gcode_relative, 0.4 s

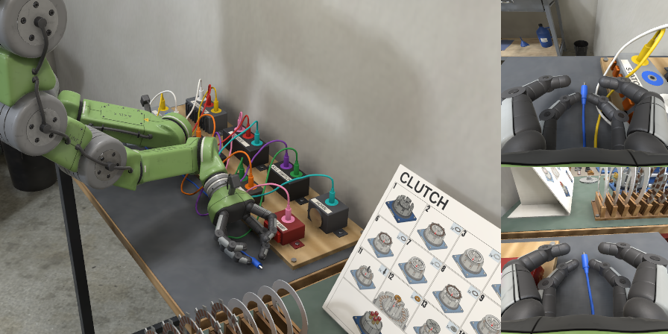R 437 -309 31, -4 -91 -40, -100 4 0, 36, tips 18 -26 131, 18 26 130, -18 14 145, -18 -17 146. L 447 277 26, 4 91 -41, 100 -5 0, 36, tips 18 26 131, 18 -26 130, -18 -11 144, -18 11 144. Base. Camera -161 -1246 904, 45 72 -52, 85 -53 1

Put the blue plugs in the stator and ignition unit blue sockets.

T1 G91 G1 X-1.4 Y1.7 Z-0.6 A0.0 B0.1 C4.0 S36.3
T2 G91 G1 X0.0 Y0.0 Z0.0 A0.0 B0.0 C0.0 S36.7
